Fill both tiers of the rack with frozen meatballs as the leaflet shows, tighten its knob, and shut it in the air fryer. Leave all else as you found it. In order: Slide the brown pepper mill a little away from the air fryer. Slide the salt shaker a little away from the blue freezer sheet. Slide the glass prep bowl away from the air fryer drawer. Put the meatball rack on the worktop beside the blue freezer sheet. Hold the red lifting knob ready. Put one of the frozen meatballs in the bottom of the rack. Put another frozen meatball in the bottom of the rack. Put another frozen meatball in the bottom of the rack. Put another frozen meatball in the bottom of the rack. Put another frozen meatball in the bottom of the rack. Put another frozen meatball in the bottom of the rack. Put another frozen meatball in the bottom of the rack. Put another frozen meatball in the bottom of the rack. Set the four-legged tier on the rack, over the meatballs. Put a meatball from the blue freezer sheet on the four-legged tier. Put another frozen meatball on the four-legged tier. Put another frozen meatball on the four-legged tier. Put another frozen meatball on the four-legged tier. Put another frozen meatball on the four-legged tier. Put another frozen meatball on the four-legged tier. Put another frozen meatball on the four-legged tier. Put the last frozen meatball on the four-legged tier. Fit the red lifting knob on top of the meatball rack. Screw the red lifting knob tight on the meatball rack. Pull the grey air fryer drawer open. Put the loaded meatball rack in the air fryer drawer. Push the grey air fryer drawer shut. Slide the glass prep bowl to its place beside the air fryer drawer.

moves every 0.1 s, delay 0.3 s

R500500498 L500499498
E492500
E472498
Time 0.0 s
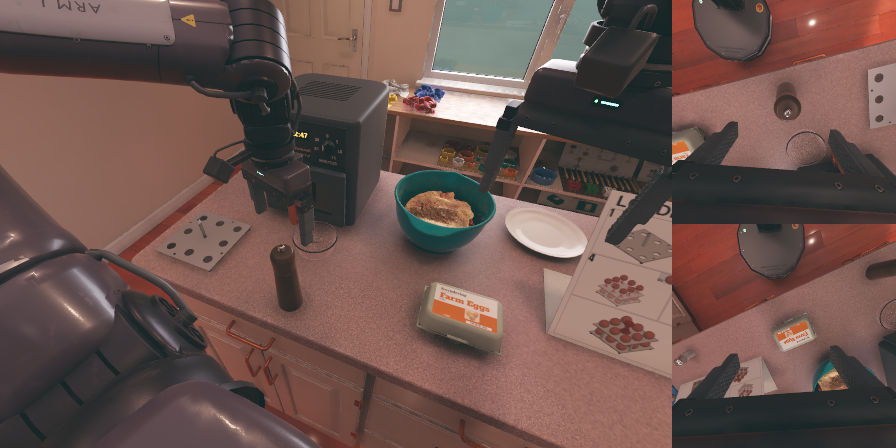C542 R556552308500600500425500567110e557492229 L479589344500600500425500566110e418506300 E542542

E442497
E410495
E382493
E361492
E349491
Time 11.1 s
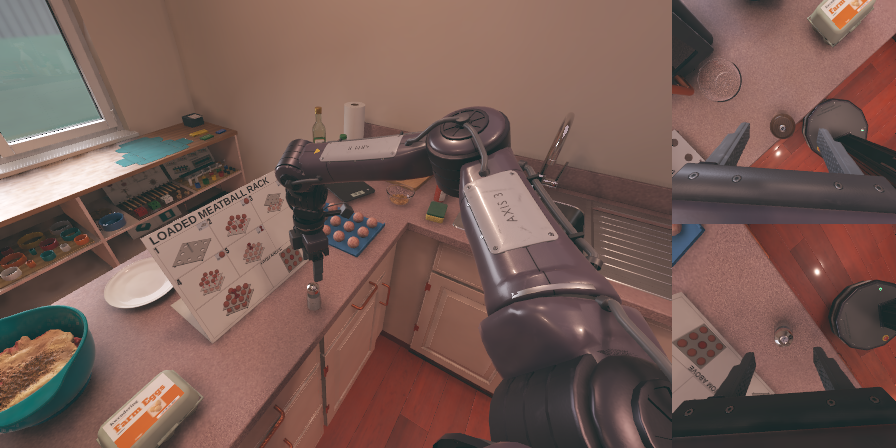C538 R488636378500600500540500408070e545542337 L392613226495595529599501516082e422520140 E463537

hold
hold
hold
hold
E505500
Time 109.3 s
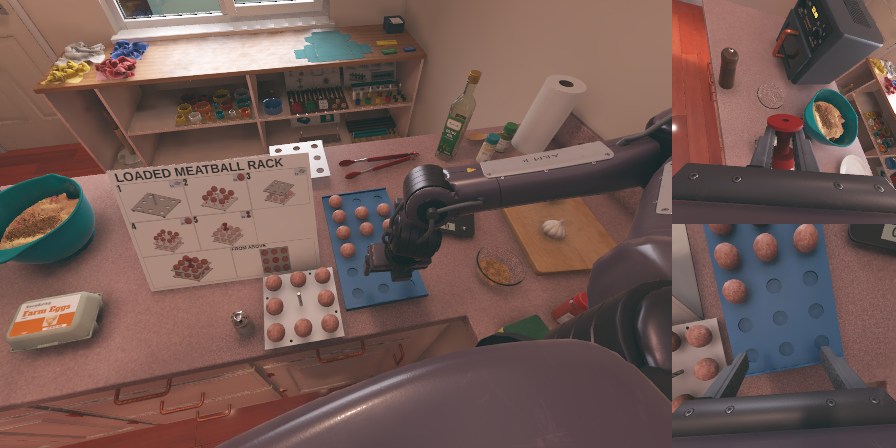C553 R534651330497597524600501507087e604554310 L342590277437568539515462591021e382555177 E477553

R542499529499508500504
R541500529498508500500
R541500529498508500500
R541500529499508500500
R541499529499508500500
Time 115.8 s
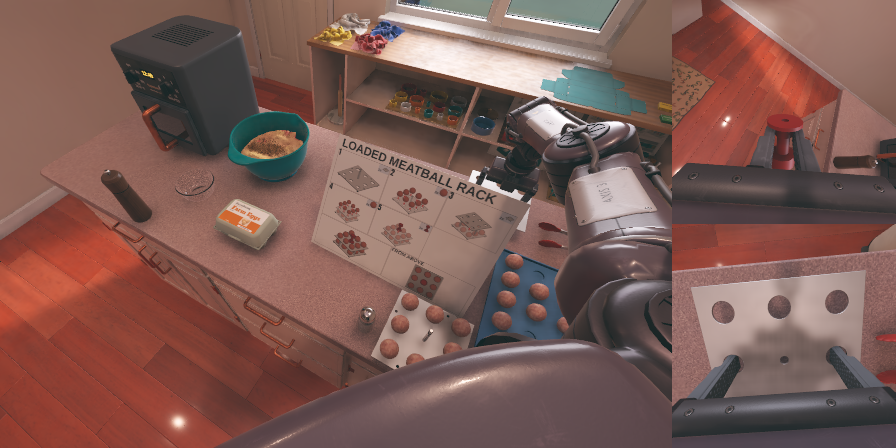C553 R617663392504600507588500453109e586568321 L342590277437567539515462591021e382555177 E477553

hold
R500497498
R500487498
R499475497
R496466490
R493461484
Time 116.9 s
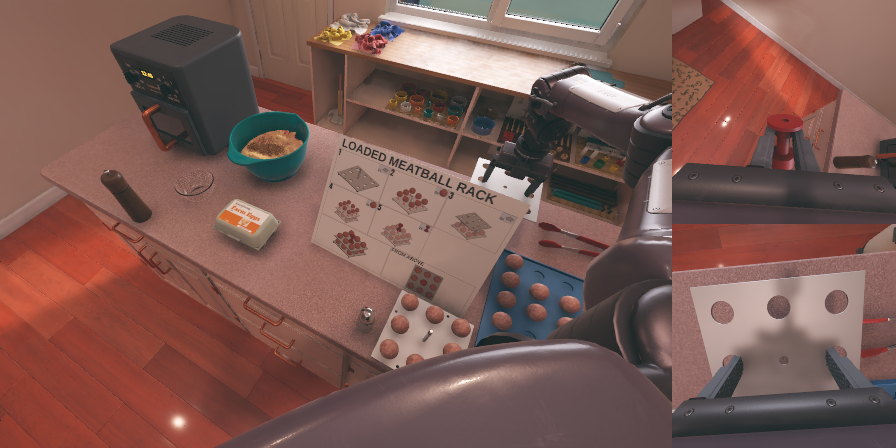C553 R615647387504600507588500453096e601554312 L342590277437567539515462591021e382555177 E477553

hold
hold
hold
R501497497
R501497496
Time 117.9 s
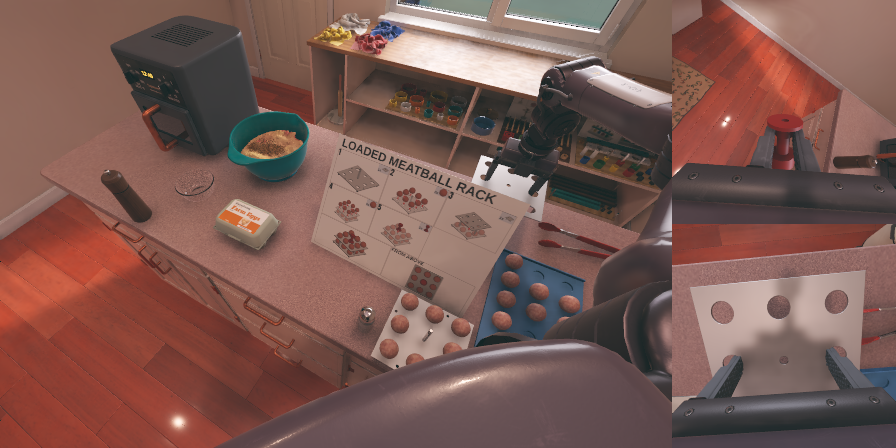C553 R614643385504600507588500453096e605553309 L342590277437567539515462591021e382555177 E477553

B494500472
B492500459
B489500448
B487500439
B486500432
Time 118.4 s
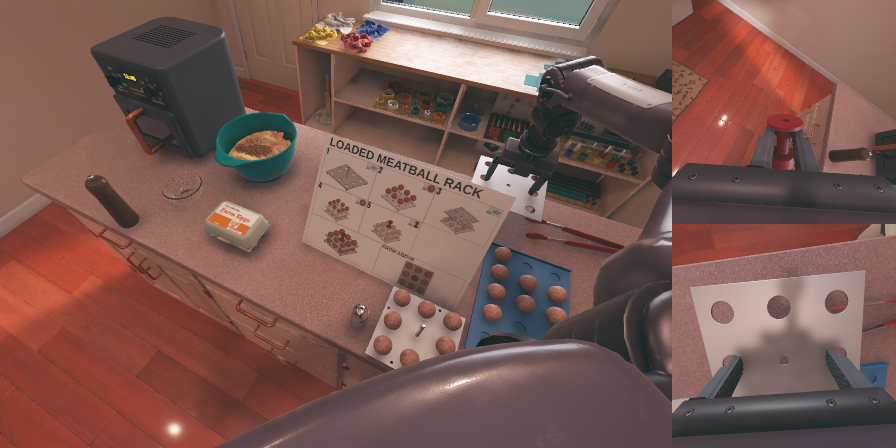C553 R614643384504600507588499453096e604552310 L343590277437568539515462591021e383555175 E477553

B486500429
B485500429
B486500432
B487500437
B489500446
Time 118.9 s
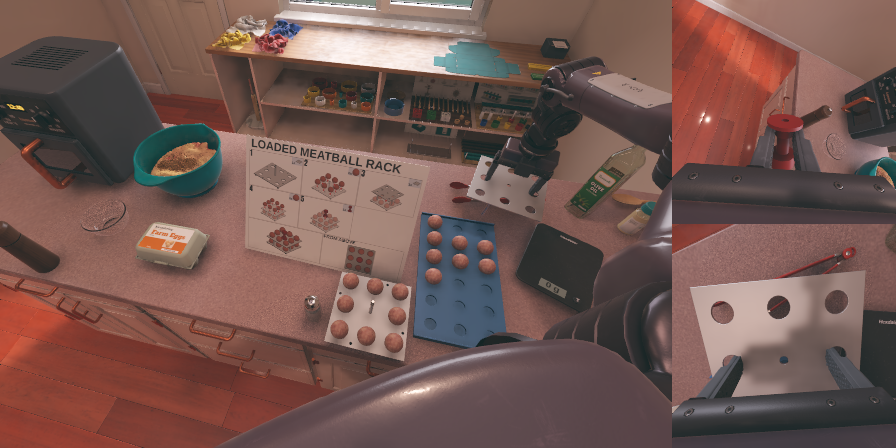C553 R614643384504600507588500453096e602552312 L342590277437567539515462591021e382555174 E477553

B491500457
B494500470
B497500484
hold
hold
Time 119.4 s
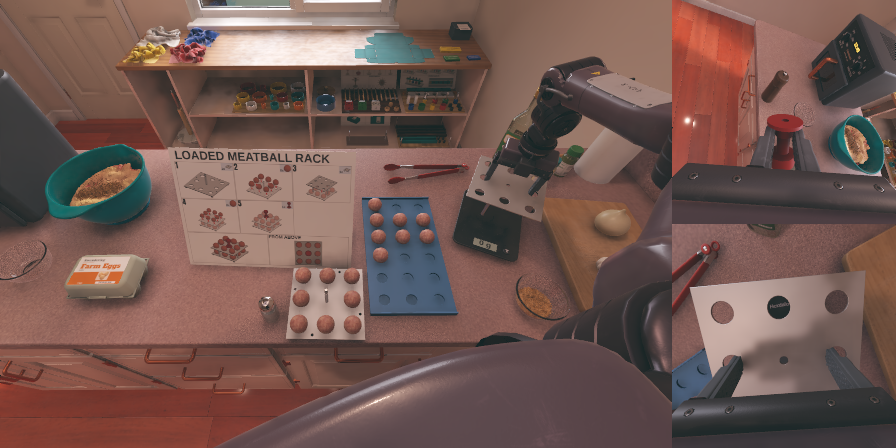C553 R614643385504600507588500453096e603553310 L342590277437567539515462591021e381555176 E477553

hold
hold
hold
hold
hold
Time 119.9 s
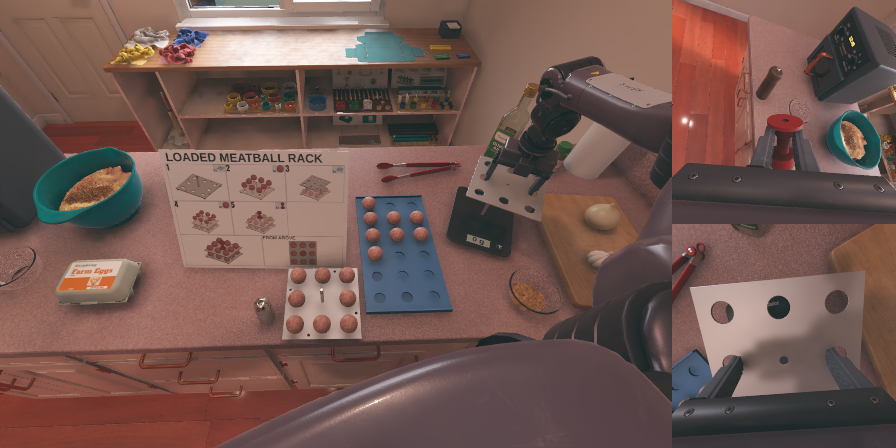C553 R614643385504600507588500453096e605552309 L342590277437568539515462591021e382555177 E477553

hold
hold
hold
R490497488500498500500
R479497478500496500500
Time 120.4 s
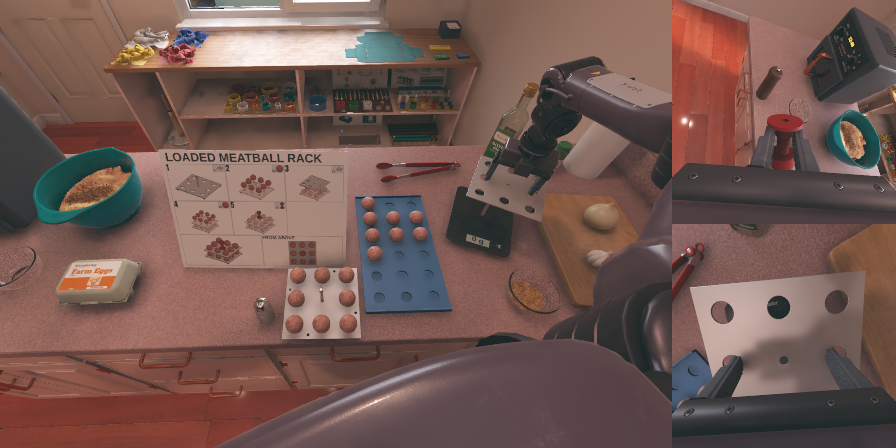C553 R614643385504600507588500453096e605553309 L342590277437567539515462591021e381555177 E477553

R470496469501495500500
R465495464500494501500
R463496463500494501500
R461497464500494500500
R461497464499494500500
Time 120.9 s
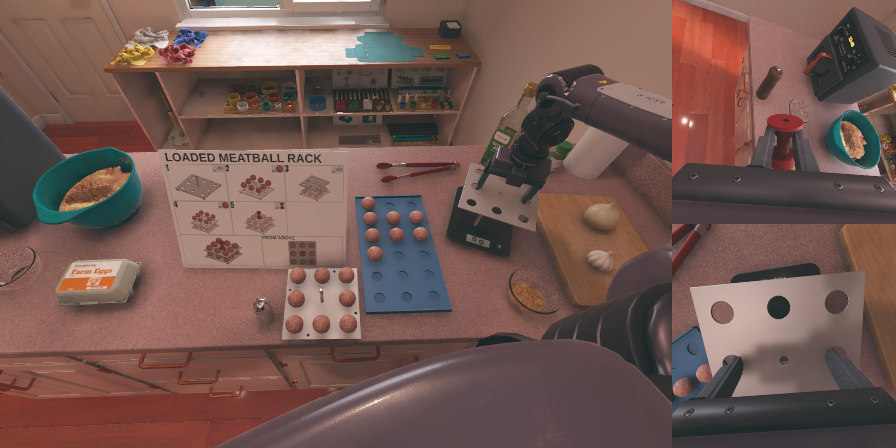C553 R604643375504600508591500458096e612552301 L342590277437567539515462591021e381555177 E477553

R461497465499493500500
R460497466500493501500
R459497467500494501500
R458498469499494500500
R456498472499494500500
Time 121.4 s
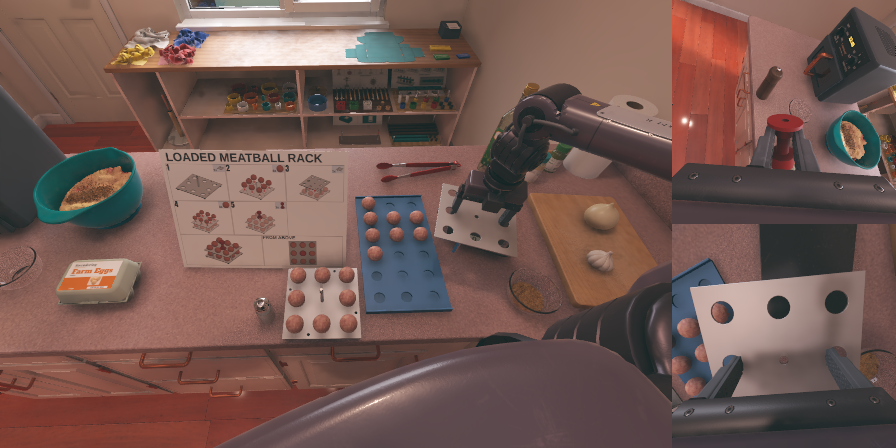C553 R583641356503600508595499470096e619553291 L342590277437568539515462591021e382555177 E477553

R454498475500494500500
R453498476500495501500
R453498478500495501500e481494528 Le498499501
R453499480500495500500
R453498483500495500500
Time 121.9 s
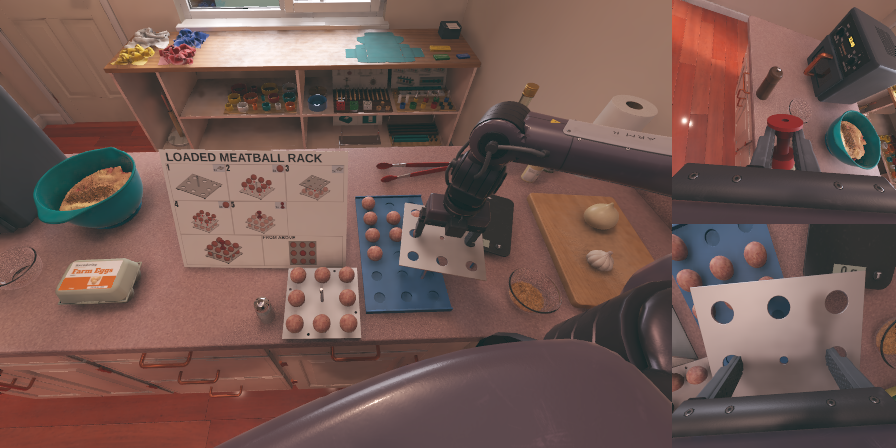C553 R559641341502600508598500480096e617553294 L342590278437567539515462591021e382555178 E477553

R452499483499495500500
R450499484500495501500e459492535
R450499485500495501500e454488533
R451498486500495500500e447485531
R451498487500496500500e445486526
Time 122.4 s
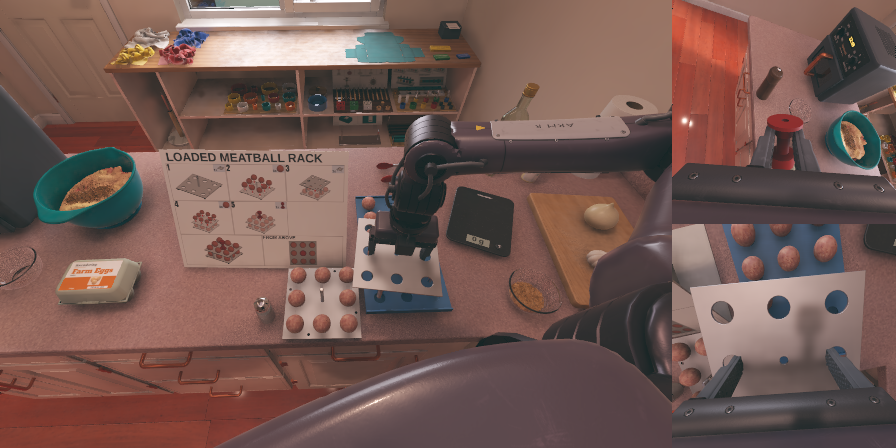C553 R532641331501600508599500489096e602551311 L342590277437567539515462591021e382555177 E477553

R451499487500496501500e446492520
R454501487500495501500e447499514
R462506489500496500500
R473513492500497500500
R486519495
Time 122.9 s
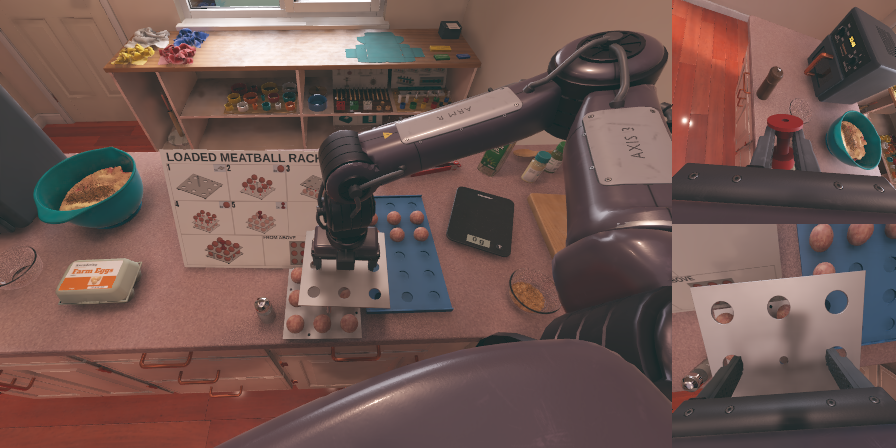C553 R504641323500600508600500498096e575545327 L342590277437568539515462591021e382555177 E477553

R497523498
R503524500
R503521500
R502512499
hold
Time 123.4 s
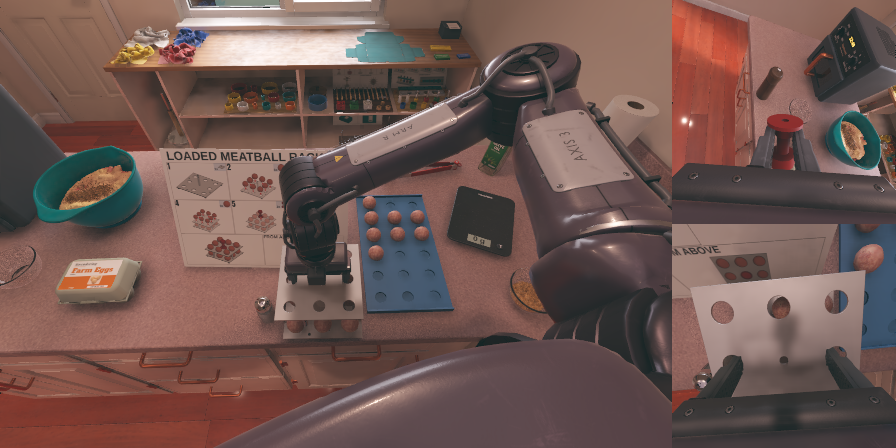C553 R494650320501600508600499502096e559549330 L343589277437568539515462591021e383555177 E477553

R501499499
hold
hold
hold
R502499501
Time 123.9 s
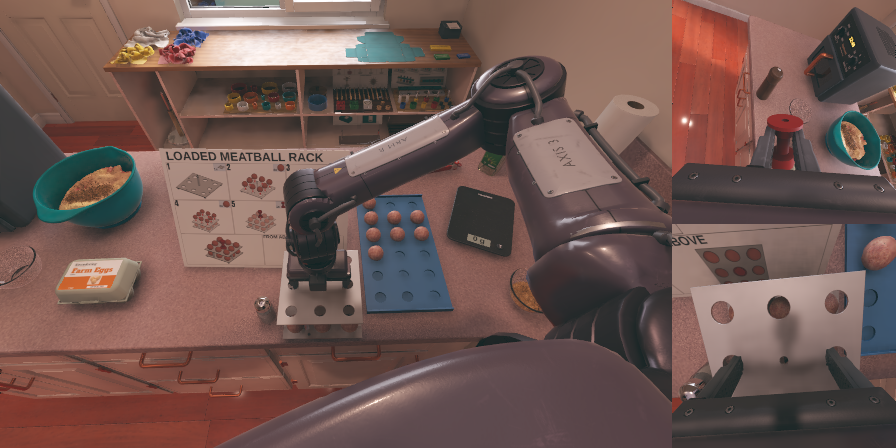C553 R494655320500600508600500502096e558552330 L343589277437568539515462591021e382555177 E477553

R503500502
hold
hold
hold
R502498497
R502498495
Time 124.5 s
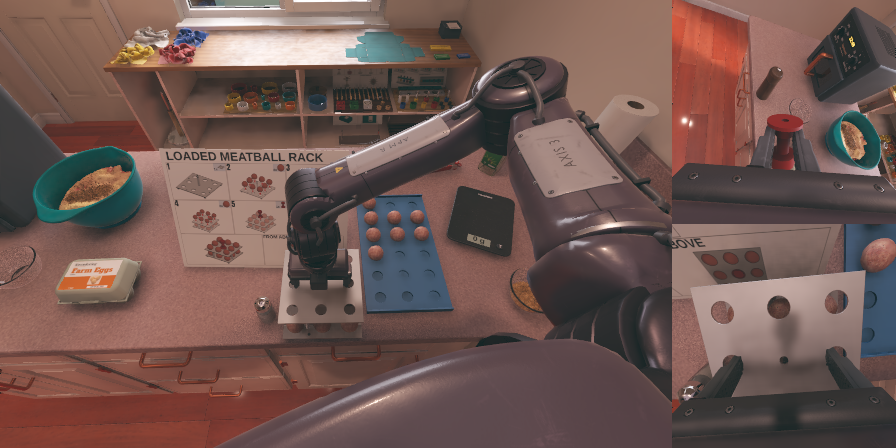C553 R495656321500600508600499502096e558553330 L343589277437568539515462591021e382555177 E477553

R502499494
R502500494
R502503496
R502506498
R502508499
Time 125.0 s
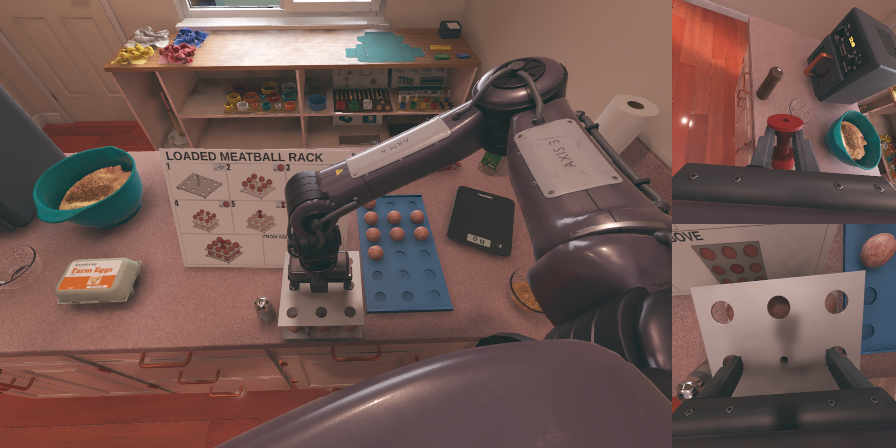C553 R495656319500600508600500502096e558553330 L343589277437568539515462591021e382555177 E477553

R501508500
R501508500
R501507499
R501503499
R501500499
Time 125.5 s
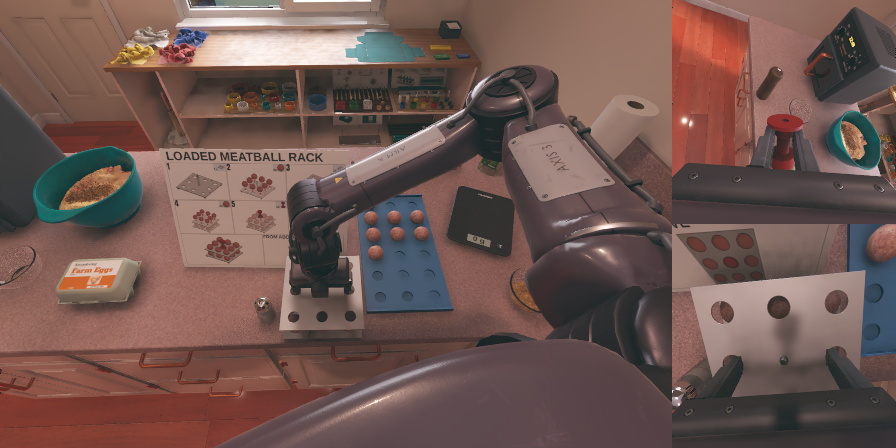C553 R495660319500600508600499502096e558555330 L343589277437568539515462591021e382555177 E477553

hold
hold
R502501499500501500510
R502501499500501500509
hold
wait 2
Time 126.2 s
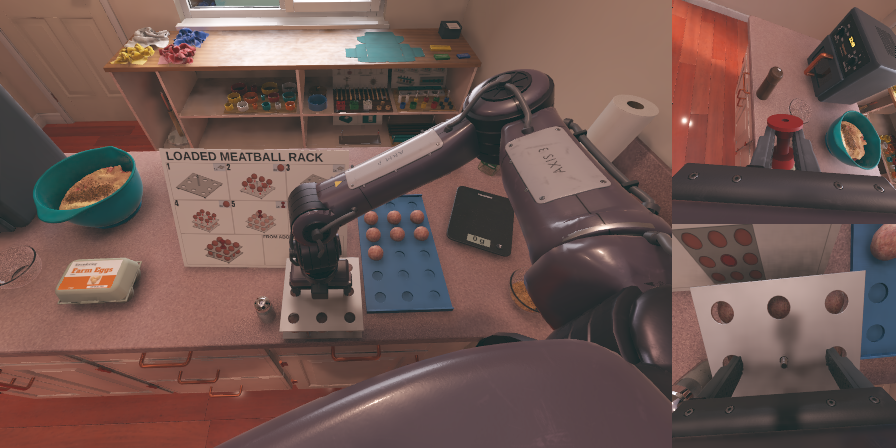C553 R495661319500600508600500501096e557556330 L343589277437568539515462591021e382555178 E477553

hold
R501494500
R501484499e500490500
R508477500501499500491e508485500
R519474502501498501500e522483498
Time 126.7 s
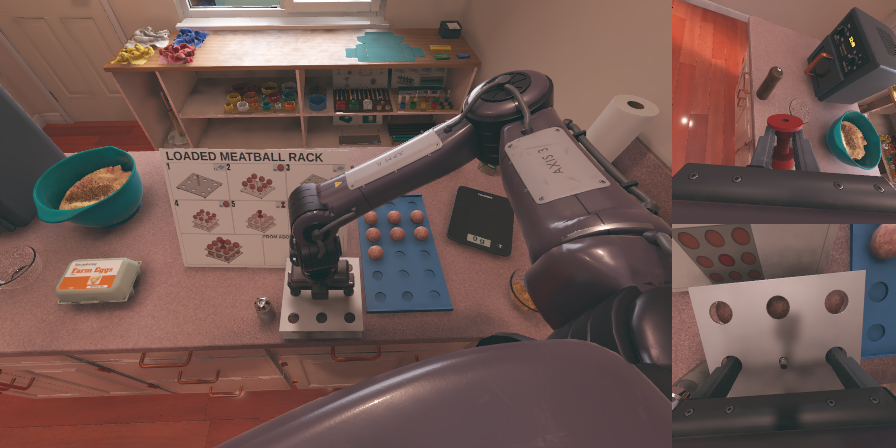C553 R495662319500600508600500501105e557556330 L343589277437568539515462591021e382555177 E477553

R530475504501497501484e534484495
R540477507501495500500e544484490
R543482513502494500475
R541490520502494500500
R537498528502494500488
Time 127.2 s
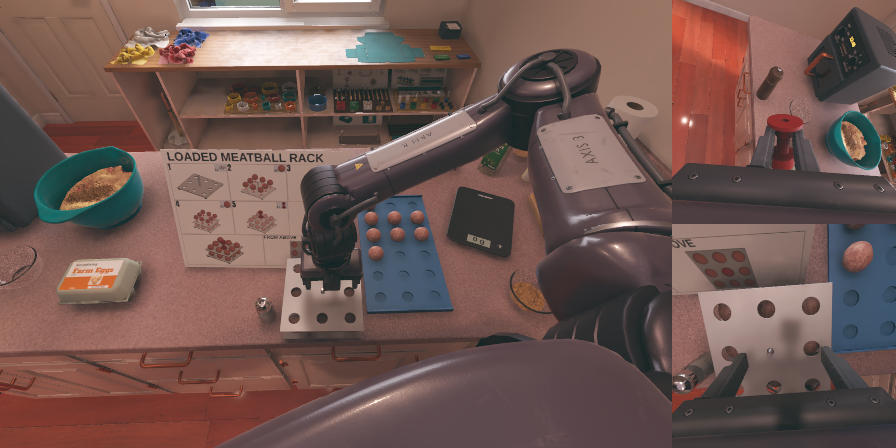C553 R502651320499600509600500504082e568550329 L343590277437568539515462591021e383555177 E477553

R533505534502494500500
R525512537502494500500e518501490
R517519539502494500500e506503497
R511520537502495500500
R508518530501497500500
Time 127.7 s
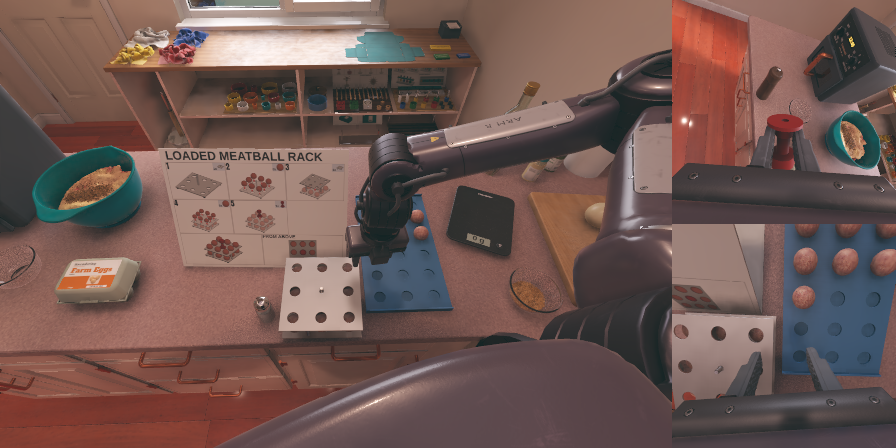C553 R522646333498599513599500515054e591546320 L342589277437567539515462591021e382555178 E477553

R505512519501498500500
R503504507
R501500500
hold
hold
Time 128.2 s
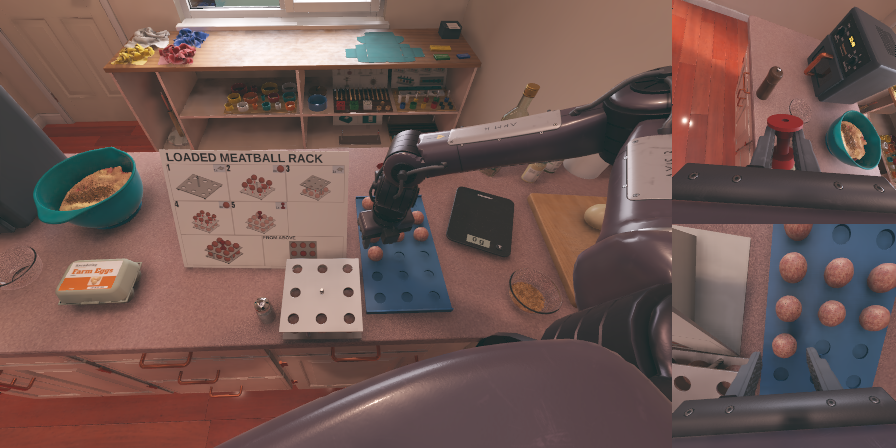C553 R528657350497599514597500523054e591550319 L342590277437568539515462591021e382555177 E477553

hold
hold
R500500500
hold
R500499499
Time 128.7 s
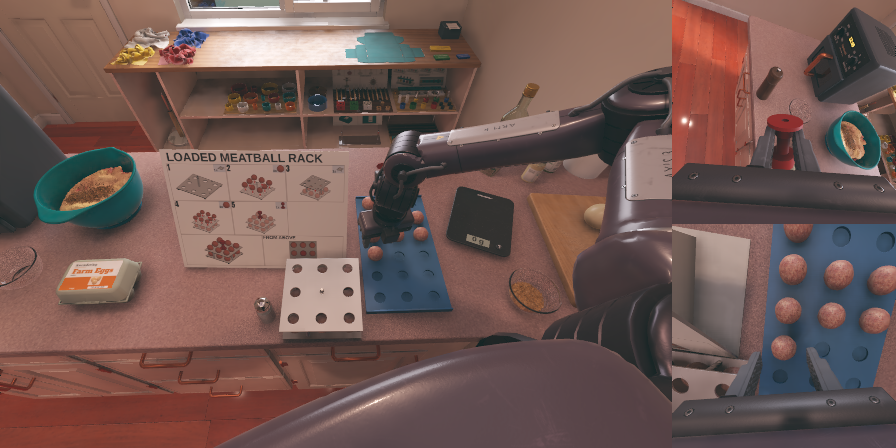C553 R528657351497599515597500523054e591550320 L342590277437567539515462591021e382555177 E477553

hold
hold
R501508499
R501517498
R502523498500499500500
R502524498
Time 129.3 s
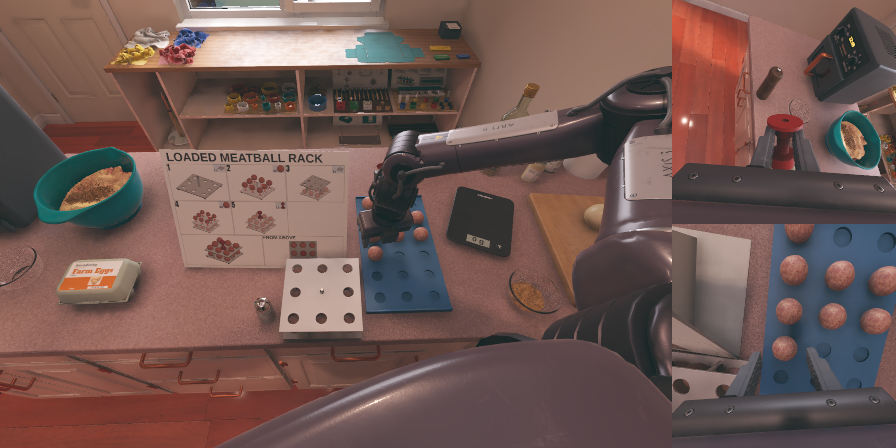C553 R528657351497599515597500523054e591550320 L342590277437567539515462591021e382555177 E477553

R501523498e495517502
R501519498e496516501
R502511498e498507501
hold
hold
